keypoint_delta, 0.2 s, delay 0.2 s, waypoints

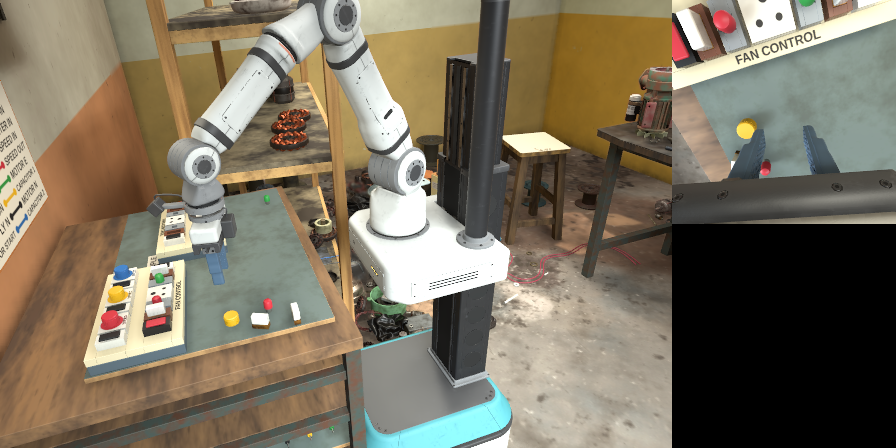R -258 473 723, 0 100 1, -8 -1 100, 41. Base. Camera 566, -3 47 88, 100 7 0

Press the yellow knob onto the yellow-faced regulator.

R518512447512499500488501496 B501500500
